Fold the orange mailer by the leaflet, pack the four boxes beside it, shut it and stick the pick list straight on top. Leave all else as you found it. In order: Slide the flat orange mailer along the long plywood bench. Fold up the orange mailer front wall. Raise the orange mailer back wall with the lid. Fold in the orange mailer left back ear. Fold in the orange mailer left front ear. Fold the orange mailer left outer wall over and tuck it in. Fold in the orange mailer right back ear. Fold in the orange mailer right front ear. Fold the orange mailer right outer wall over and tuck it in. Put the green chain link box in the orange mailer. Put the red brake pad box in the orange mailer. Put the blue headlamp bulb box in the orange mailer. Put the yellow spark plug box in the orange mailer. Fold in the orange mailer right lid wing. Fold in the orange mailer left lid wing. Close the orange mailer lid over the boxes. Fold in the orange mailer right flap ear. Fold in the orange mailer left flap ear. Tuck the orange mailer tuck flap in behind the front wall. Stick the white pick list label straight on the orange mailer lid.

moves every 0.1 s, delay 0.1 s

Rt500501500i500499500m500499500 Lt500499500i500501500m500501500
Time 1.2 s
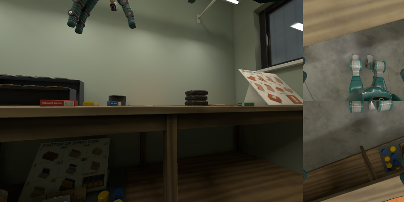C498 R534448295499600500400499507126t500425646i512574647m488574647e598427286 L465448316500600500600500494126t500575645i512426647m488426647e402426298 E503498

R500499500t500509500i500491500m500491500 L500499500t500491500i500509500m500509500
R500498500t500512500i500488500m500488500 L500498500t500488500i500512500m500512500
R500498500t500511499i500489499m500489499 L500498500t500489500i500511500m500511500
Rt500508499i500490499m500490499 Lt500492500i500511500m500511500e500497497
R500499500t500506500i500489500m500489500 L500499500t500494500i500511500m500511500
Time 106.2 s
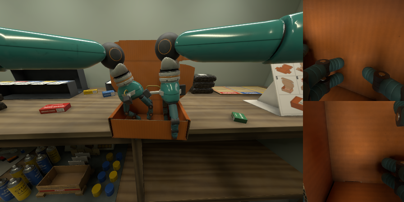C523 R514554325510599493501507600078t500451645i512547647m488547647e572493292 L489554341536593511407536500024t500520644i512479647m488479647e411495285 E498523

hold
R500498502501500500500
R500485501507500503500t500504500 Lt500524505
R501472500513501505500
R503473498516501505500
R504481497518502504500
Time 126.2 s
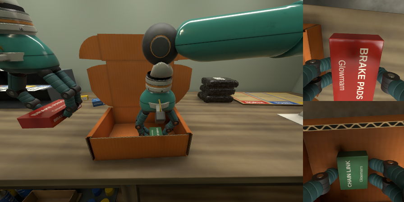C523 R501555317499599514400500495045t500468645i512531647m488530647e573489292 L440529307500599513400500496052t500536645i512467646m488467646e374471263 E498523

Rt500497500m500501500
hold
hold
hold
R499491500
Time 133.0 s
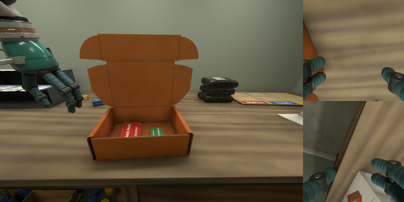C523 R613523287523597511459499591048t500467645i512533647m488532647e631443218 L428530317504599517402501521077t500548645i512453647m488453646e369471256 E498523

L447504505501507500500
L446504505501507500500
L446505505501508500500
L446504506501508500500
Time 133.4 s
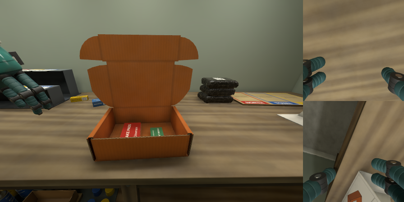C523 R613523287523597511459499591048t500467645i512533647m488532647e631443218 L405532320507598518405501532077t500548645i512453647m488453646e363467244 E498523

L447504505501507500500
L447504505501507500500
L447504505501508500500
L450503505501507500500
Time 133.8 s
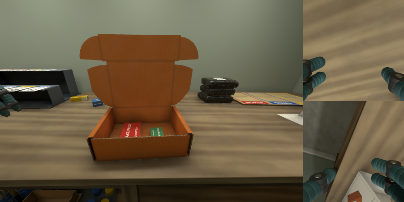C523 R613523287523597511459499591048t500467645i512533647m488532647e631443218 L381534323509598518410501543077t500548645i512453647m488453646e361467239 E498523

L469502503500504501500
L490501501500502501500
hold
hold
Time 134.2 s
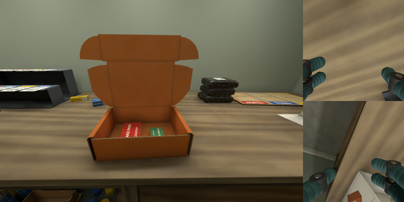C523 R613523287523597511459499591048t500467645i512533647m488532647e631443218 L370535324510598518412500548077t500548645i512453647m488453646e361467239 E498523

B500500499
B499503493
B499509481
B499516466
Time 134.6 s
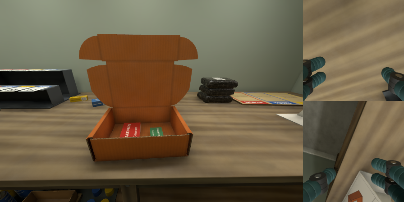C523 R613523287523597511459500591048t500467645i512533647m488532647e630443216 L370535324510598518412500548077t500548645i512453647m488453646e360467240 E498523

B499521453
B499526443
B500530435
B500532429
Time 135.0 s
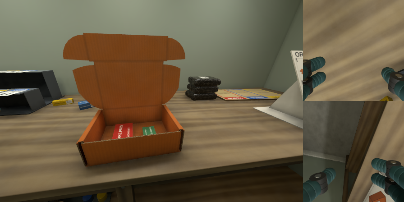C523 R613523287523597511459499591048t500467645i512533647m488532647e629443214 L371535324510598518412500548077t500548645i512453647m488453646e360467243 E498523

B499533427
B499533427
B499532430
B500529435
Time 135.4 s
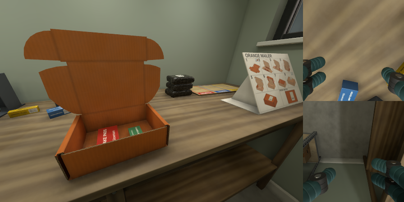C523 R613523287523597511459499591048t500467645i512533647m488532647e629443214 L371535324510598518412500548077t500548645i512453647m488453646e360467243 E498523

B500525443
B499520454
B499515467
B499509480
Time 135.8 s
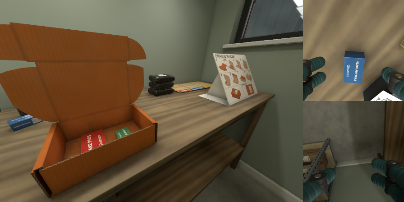C523 R613523287523597511459499591048t500467645i512533647m488532647e630443216 L371535324510598518412500548077t500548645i512453647m488453646e360467240 E498523

hold
hold
hold
hold
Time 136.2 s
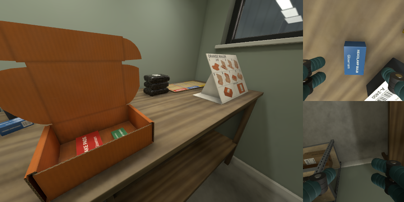C523 R613523287523597511459499591048t500467645i512533647m488532647e631443218 L371535324510598518412500548077t500548645i512453647m488453646e360467239 E498523

hold
hold
hold
L499510500504500498500t500498500i500502500m500502500
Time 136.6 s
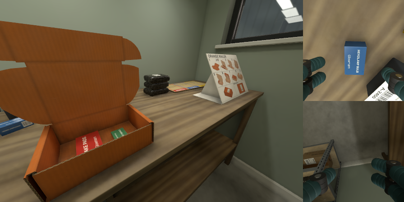C523 R613523287523597511459500591048t500467645i512533647m488532647e631443218 L371535324510598518412500548077t500548645i512453647m488453646e361467239 E498523

L498521500507499496500t500494500i500505500m500505500
L498525500508499496500t500495500m500505500
L500522502508500496500t500495500i500505500m500505500
L501520503506500497500t500495500i500505500m500505500
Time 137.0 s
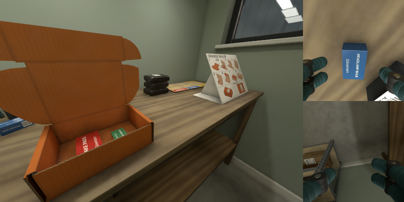C523 R613523287523597511459499591048t500467645i512533647m488532647e631443218 L370543324514595528412500547068t500543645i512457647m488458646e359470235 E498523

L502518505504500498500t500495500i500505500m500505500
L502516506502500499500t500495500i500505500m500505500
L503514506501500499500t500495500i500505500m500505500
L504513507t500495500i500505500m500505500
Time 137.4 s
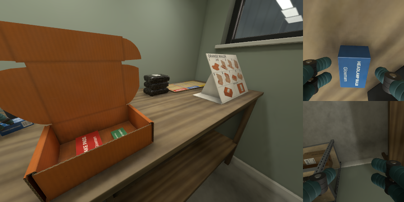C523 R613523287523597511459499591048t500467645i512533647m488532647e631443218 L371550327517593533412500547057t500537645i512463647m488463646e359474236 E498523

L504511507t500495500i500505500m500505500
L502506505t500495500i500505500m500505500
L500502502t500495500i500505500m500505500
Lt500495500i500505500m500505500
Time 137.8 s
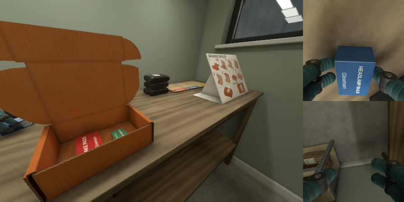C523 R613523287523597511459500591048t500467645i512533647m488532647e631443218 L372554329518593533412500547045t500531645i512469647m488469647e360477239 E498523

Lt500501500i500501500m500501500
Lt500491498i500507499m500507499
Lt500481494i500514496m500514496
Lt500473490i500520494m500520494
L500498499
L500486494t500474490i500520494m500520494
